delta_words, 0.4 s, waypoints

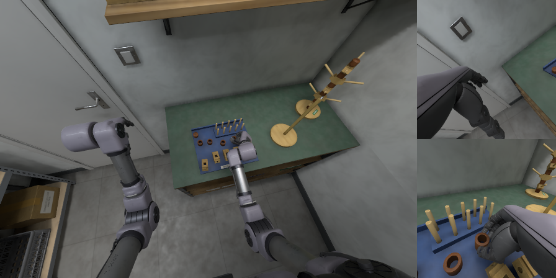R 161 757 375, -37 88 30, 62 -1 78, 25, tips 14 25 124, 22 67 126, 5 63 125, -11 40 64, -27 38 57. L -343 531 277, 0 100 0, 21 0 -98, 96, tips 15 12 123, 26 -105 124, 5 -106 125, -16 -106 122, -40 -102 103. Base. Camera 818, 0 90 44, 100 0 0

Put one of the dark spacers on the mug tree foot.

R right 50 up 66 away 27 ccw 4 tipleft 1 close 16t501514497i499490497m500496498r500500497l500500497 L right 1 B500500500
